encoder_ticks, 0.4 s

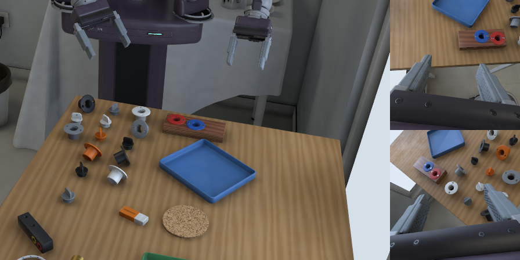R joints -7 -6 26 137 -52 -34 -147, 394 -50 180, 58 51 -64, 57 -81 -13, 94. L joints 44 -1 25 130 91 37 28, 382 316 161, 67 -19 -72, -38 -92 -12, 77. Torso joints 641. Camera 1747 46 826, -83 10 -55, 5 99 11
1972,1977,2348,3609,1453,1665,378,94,2549,2039,2336,3532,3086,2466,2367,77,641

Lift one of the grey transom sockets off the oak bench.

1973,1978,2348,3608,1451,1664,379,94,2318,2132,2262,3509,2989,2373,2604,59,641
